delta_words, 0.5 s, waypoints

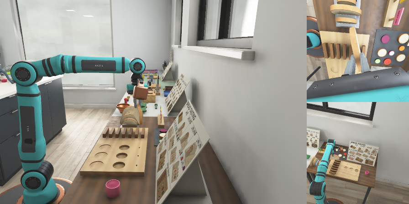R -86 338 1115, 0 100 0, 96 0 29, 15. Base. Camera 520, 0 27 96, 100 -1 0

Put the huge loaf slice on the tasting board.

R right 16 down 36 near 50 cw 17 close 5 B500500500
